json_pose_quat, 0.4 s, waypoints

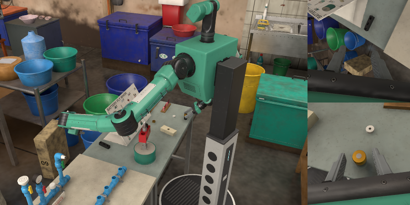R 333 -247 45, 58 54 -61, 68 -74 -1, 52. L 443 600 305, 31 -64 -70, -30 64 -71, 50. Base. Camera -775 1314 1277, 59 -63 -51, -73 -68 0
{"right": {"position": [0.333, -0.247, 0.045], "rotation": [0.162, -0.837, -0.325, -0.409], "gripper": 0.052}, "left": {"position": [0.443, 0.600, 0.305], "rotation": [0.088, -0.200, 0.901, -0.375], "gripper": 0.050}, "base": [0.000, 0.000, 0.000]}

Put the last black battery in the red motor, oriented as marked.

{"right": {"position": [0.333, -0.248, 0.045], "rotation": [0.166, -0.837, -0.324, -0.408], "gripper": 0.016}, "base": [-0.001, 0.000, 0.000]}
